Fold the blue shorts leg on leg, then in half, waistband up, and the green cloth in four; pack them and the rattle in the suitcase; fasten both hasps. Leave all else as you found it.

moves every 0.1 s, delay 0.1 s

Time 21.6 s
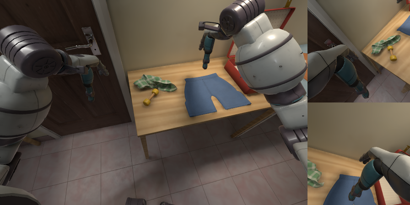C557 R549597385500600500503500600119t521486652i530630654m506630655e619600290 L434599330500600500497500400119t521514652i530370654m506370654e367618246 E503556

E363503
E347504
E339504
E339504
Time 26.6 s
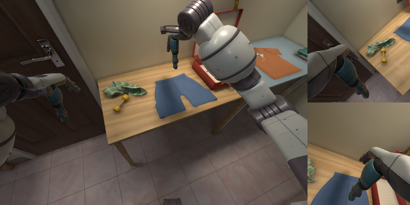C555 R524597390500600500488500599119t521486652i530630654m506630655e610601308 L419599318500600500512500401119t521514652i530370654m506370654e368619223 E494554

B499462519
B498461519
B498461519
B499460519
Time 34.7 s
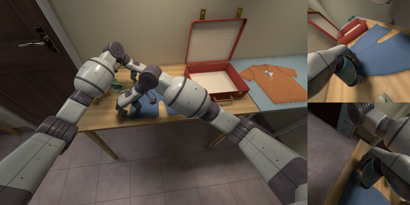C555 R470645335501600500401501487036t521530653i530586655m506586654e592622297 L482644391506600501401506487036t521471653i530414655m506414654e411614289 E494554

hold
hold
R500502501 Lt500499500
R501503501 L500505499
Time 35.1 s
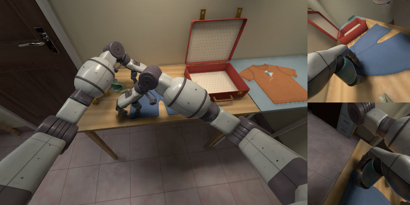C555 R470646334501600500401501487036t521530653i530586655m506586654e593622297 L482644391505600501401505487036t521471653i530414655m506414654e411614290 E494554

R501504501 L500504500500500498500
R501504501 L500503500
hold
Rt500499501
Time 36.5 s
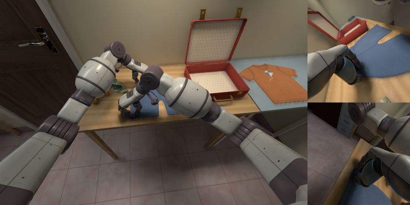C555 R472646335501600500401501487020t522537653i530578655m506577654e594622296 L484644391506600501401506487022t521465654i530423655m506423654e412614290 E494554

R504504501t500503500i500494500m500495500 L504503501t500493499i500505500m500505500
R504504501t500503500i500493499m500495500 L504503501t500493499i500506500m500505500
R504504501t500503500i500493499m500495500 L504502501500500500500i500506500m500505500
R504503501t500503501i500494500m500495500 L503502501t500495500i500506500m500505500
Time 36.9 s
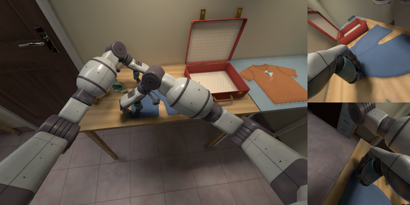C555 R473646335501600500401501487009t522542653i530571655m506571655e596622296 L485644391506600501401506487010t521459653i530429655m506429655e413614290 E494554

Rt500502501i500495500m500495500 L502502501t500495500i500506500m500505500
R501503501t499502501i500495500m500495500 Lt500495500i500507499m500505500
Rt499504500i500494499m500495500 Lt500493500i500507499m500505500
Rt499505500i500494499m500494500 Lt500492500m500506500
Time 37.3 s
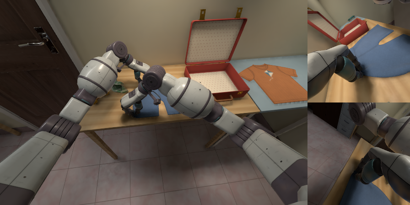C555 R474646335501600500401501487000t522546653i530566655m506566655e596622296 L486644391506600501401506487002t522457654i530435655m506434655e413614291 E494554

Rt499504500 Lt500490497i500507498m500503499
Rt501514495i499489496m500495497 Lt502475491i499517493m501508496
Rt502528489i499479492m501491495 Lt504463484i498525489m501513493
Rt504538483i498472488m501488493 Lt504460482i498527487m501513493
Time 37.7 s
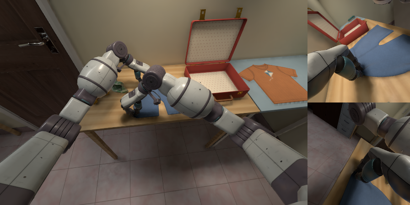C555 R474646335501600500401501487000t522547654i530565655m506562654e596621296 L486644391506600501401506487000t522455654i530436655m506437655e413614291 E494554

Ri495474488
Ri492479490
Ri496477488
R500503501
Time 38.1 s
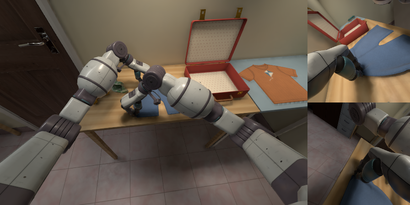C555 R474646335501600500401501487000t519549653i532562655m504560654e596622296 L486644391506600501401506487000t521454654i530436655m505439654e413614291 E494554

R500497501 L500499501
R500491501i497474488 L500495501
R501486501 L501492501
R503484500 L502490500
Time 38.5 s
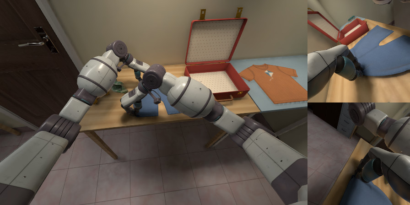C555 R474644335501600500401501487000t519549653i531563655m504561654e596620297 L486643391506600501401506487000t521454654i530436655m505439654e413613291 E494554

R506483500 L503489500
R507482501 L504489500
R509481501 L505489500
R511481501 L506489501
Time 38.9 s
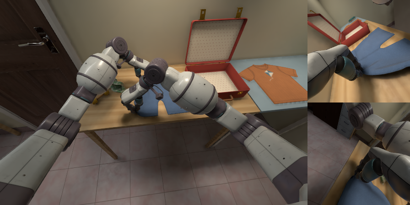C555 R476636335501600500401501487000t519549653i531563655m504561654e598617299 L487638391506600501401506487000t521454654i530436655m505439654e414612292 E494554

R514482502 L506490501
R514484502 L507490501
R515486502 L508492501
R515488502 L508493501
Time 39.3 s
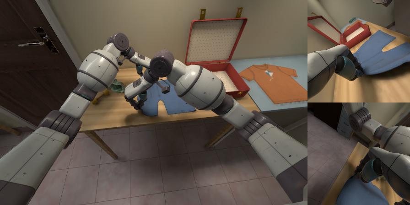C555 R482628336501600500401501487000t519549653i531563655m504561654e602614300 L490633392506600501401506487000t521454654i530436655m505439654e415610294 E494554

R513490501 L507495501
R510493501 L506496501
R506496501 L503498500
hold
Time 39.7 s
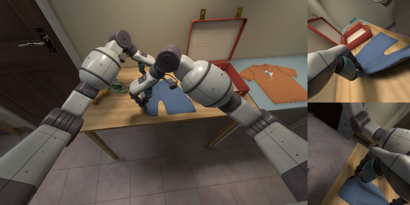C555 R487624337501600500401501487000t519549653i531563655m504561654e606612299 L493631392505600501401505487000t521454654i530436655m505439654e417609295 E494554

hold
hold
R505497501500500501500 L503498501500500501500
R511493501 L506496501500500502500
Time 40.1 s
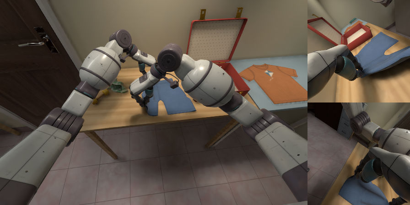C555 R488624337501600500401501487000t519549653i531563655m504561654e607612299 L493631392505600501401505487000t521454654i530436655m505439654e417609296 E494554

R516492502500500502500 L509494501500500502500
R518492502499500502500 L509494501500500502500
R520491502499500503500 L510494501500500503500
R521491502499500503500 L511495501500500503500
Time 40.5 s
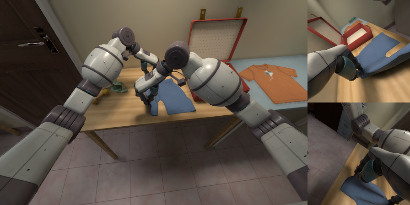C555 R494620338498600500401498487000t519549653i531563655m504561654e613610297 L496629393502600500401502487000t521454654i530436655m505439654e419607298 E494554

R524493503500500503500 L513495502500500503500
R527494503500500503500 L514495502499500503500
R529495503499500503500 L515495502499500503500
R531496504499500503500 L516497502500500503500
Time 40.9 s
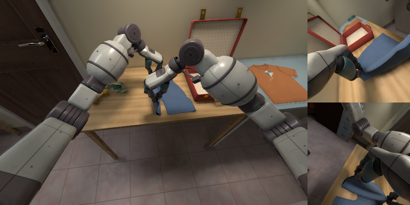C555 R505617339493600500401493487000t519549653i531563655m504561654e623608291 L502626393498600499401497487000t521454654i530436655m505439654e424604302 E494554

R531498504499500503500 L517499502500500504500
R532500504499500503500 L518499502500500504500
R532502504499500504500 L519500502500500504500
R532504504499500504500 L518502502500500504500
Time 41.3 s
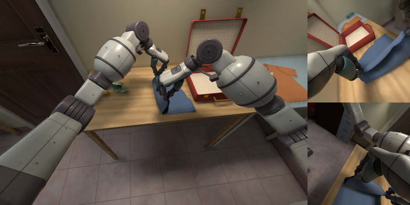C555 R519616341488599498402488487000t519549653i531563655m504561654e633605283 L509626394492600499401492487000t521454654i530436655m505439654e430601305 E494554

R531507503499500503500 L518503502500500504500
R530509503500500503500 L518504502500500504500
R529512503500500504500 L517506502500500504500
R527514503499500504500 L516507502500500503500
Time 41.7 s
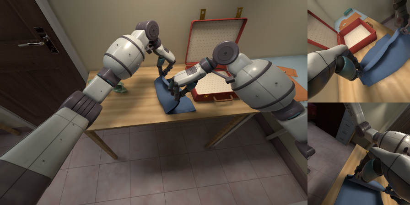C555 R532619343482598498403482487000t519549653i531563655m504561654e641603274 L517628395486599498402486487000t521454654i530436655m505439654e437599308 E494554

R525515503499500503500 L514508502500500503500
R522516503499500503500 L513509502500500504500
R519517502499500503500 L510509502500500504500
R517518502500501503500 L509509501500500503500
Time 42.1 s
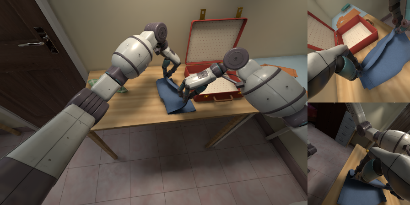C555 R542626344476597496404476487000t519549653i531563655m504561654e645603267 L522631396480598498403480487000t521454654i530436655m505439654e443597310 E494554

R514518501500501503500 L508510500500500503500
R512517500499500503500 L507510500500500503500
R509516501500500503500 L505510501500500503500
R507517501500500502500 L504509501500500503500
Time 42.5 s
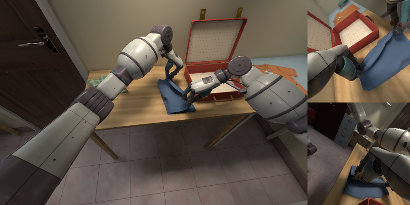C555 R547633345472596496405471488000t519549653i531563655m504561654e647605262 L525635396476597497404476487000t521454654i530436655m505439654e447597310 E494554

R505516500500500502500 L503509501500500503500
R504514500499500502500 L502508501500500503500
R502512500499500502500 L501507500500500502500
R501511500 L501506500500500501500
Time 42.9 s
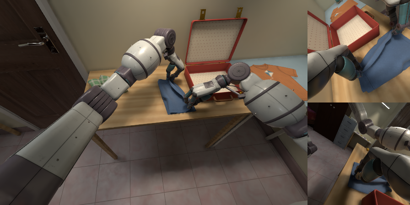C555 R549640345468595495406468488000t519549653i531563655m504561654e646608259 L527639397472596497405472487000t522454654i530436655m505439654e449596311 E494554

R501507500 L500504500500500501500
hold
hold
hold
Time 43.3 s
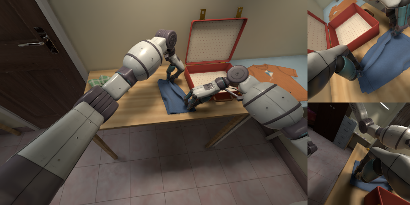C555 R549642345468595495406467488000t519549653i531563655m504561654e645608259 L527640396471596496405471487000t522454654i530436655m505439654e450596311 E494554

hold
Rt506530487i498480491m502493496 L500500500500500498500t504467486i499521491m501506496
R500500500501500498500t504508495i499502499m501509499 L500500500500500497500t501490495i500498500m501491500
R500500499501500495500t503483500i500519501m501518500 L499501500500500496500t500514499i500482500m501478501
R500500500501500494500t503476501i500523501m501522501 L499500500501500495500t500521499i501477500m501474501
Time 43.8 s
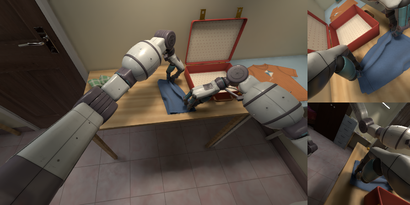C555 R550642345471596496405471487000t520548652i530568655m505570653e646607259 L527640396475597497404474487002t522453652i529431656m506429654e448597310 E494554

R501500500500500494500t502474501i500522499m501518500 L499500500501500494500t500525500i500477499m500479500
R501500500501500493500t500488500m501513500 L500500500501500493500t500512500i500487499m500490500
R500499500501500493500t500497500i500505499 L500501500500500493500i500496499
R500500500501500493500 L500501500500500493500t500499501
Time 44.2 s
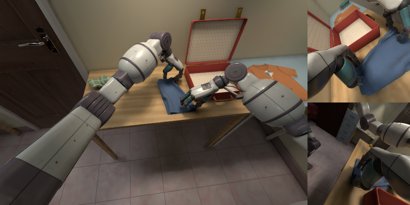C555 R550642345480598497403480487045t521525653i530590654m506590654e647605262 L527640396484599498402484487045t522475653i530409655m506409654e446601308 E494554

R500500501501500493500t500501500 L500500500501500493500
R500500500501500493500 L500500500501500493500
R500500499500500493500 L499501500501500493500
R500500500501500494500 L499501500501500494500
